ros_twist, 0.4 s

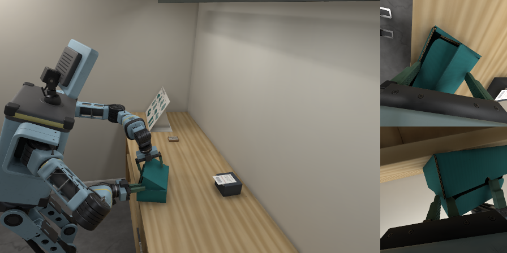R 458 -211 938, 99 13 -10, -14 99 -1, 16. L 533 -77 953, 26 -1 -96, 96 -3 26, 109. Base. Camera 262 -1230 1754, 35 84 -41, 94 -33 10

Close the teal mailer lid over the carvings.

right_twist: {linear: {x: 0.073, y: 0.000, z: 0.000}, angular: {x: -0.01, y: 0.01, z: 0.48}}
right_gripper: {position: 0.016}
left_twist: {linear: {x: 0.006, y: 0.001, z: 0.000}, angular: {x: 0.00, y: 0.00, z: 0.00}}
left_gripper: {position: 0.110}
cmd_vel: {linear: {x: 0.000, y: 0.000}, angular: {z: 0.000}}
